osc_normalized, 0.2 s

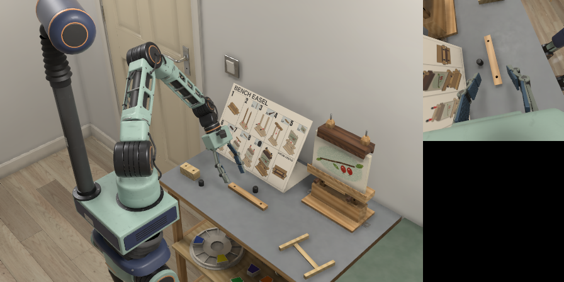R 475 37 75, 0 -57 -82, -100 0 0, 73. Base. Camera -599 -1084 1350, 53 61 -58, 74 -68 -4

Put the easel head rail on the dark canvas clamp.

[-0.018, -0.073, -0.114, 0.000, 0.000, 0.000, 0.28, 0.000, 0.000, 0.000]
